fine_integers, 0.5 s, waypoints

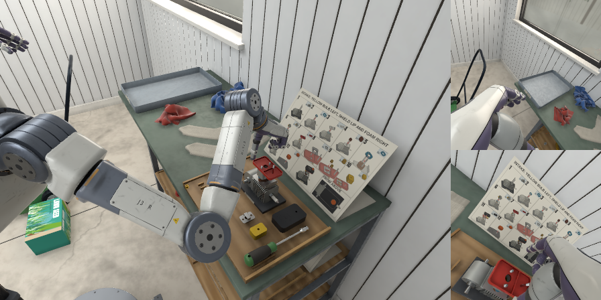R 434 -606 215, -3 -2 -100, 67 -74 0, 67, tips 15 -6 125, 18 102 125, 5 49 96, -10 40 66, -21 39 60. L 518 273 437, 25 -72 -64, -91 -41 11, 96, tips 15 12 123, 21 -106 124, 4 -106 125, -13 -107 122, -28 -104 102. Camera -219 -630 739, 75 18 -63, 23 -97 0
43386,-60610,21546,29236,11280,-518,6663,1475,-607,12456,1767,10199,12523,526,4914,9586,-996,4022,6608,-2113,3897,5978,51804,27270,43698,20846,-12745,8826,9600,1504,1196,12310,2111,-10563,12425,399,-10617,12531,-1256,-10692,12153,-2815,-10436,10223

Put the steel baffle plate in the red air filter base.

43382,-60612,21546,29236,11280,-520,7129,1478,-1171,12290,1537,10491,12324,604,4382,7446,-1000,4027,6627,-2152,3858,5983,51807,27274,43698,20853,-12737,8830,9600,1503,1196,12309,2112,-10563,12425,399,-10616,12531,-1257,-10692,12153,-2815,-10435,10223
